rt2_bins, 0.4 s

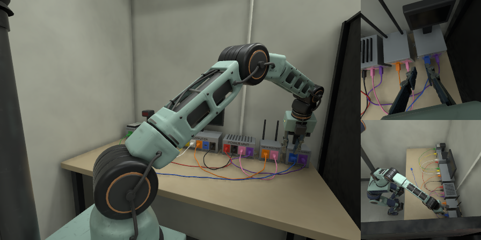R 653 -384 98, 46 1 -89, 4 -100 1, 29. Base. Camera -218 -215 363, 91 37 -19, 38 -92 2

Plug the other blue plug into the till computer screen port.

0 93 201 129 130 126 176 202 128 128 128
